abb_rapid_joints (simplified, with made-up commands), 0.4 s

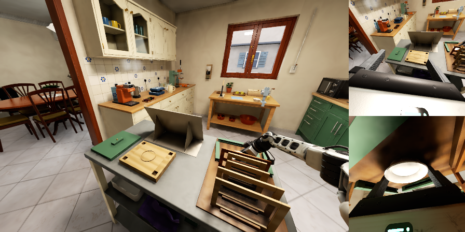R joints 42 71 -58 44 -59 53 -66, 458 -619 32, 50 18 -85, -34 94 0, 102. L joints 57 61 -1 142 -98 81 16, 370 189 473, 81 -50 -30, -58 -75 -33, 110. Torso joints 468. Base. Head -24 24. Camera 124 -38 536, 83 -38 -40, -41 -91 0
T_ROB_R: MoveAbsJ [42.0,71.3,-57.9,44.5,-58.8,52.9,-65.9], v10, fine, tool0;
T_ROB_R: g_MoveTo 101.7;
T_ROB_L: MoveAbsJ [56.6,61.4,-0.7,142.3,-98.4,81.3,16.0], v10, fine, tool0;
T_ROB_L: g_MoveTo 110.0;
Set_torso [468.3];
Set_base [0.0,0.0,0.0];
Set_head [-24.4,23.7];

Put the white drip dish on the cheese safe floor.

T_ROB_R: MoveAbsJ [43.0,73.6,-58.0,47.8,-59.8,53.5,-63.4], v40, fine, tool0;
T_ROB_R: g_MoveTo 91.7;
T_ROB_L: MoveAbsJ [56.5,61.4,-0.4,142.4,-98.3,81.2,15.9], v10, fine, tool0;
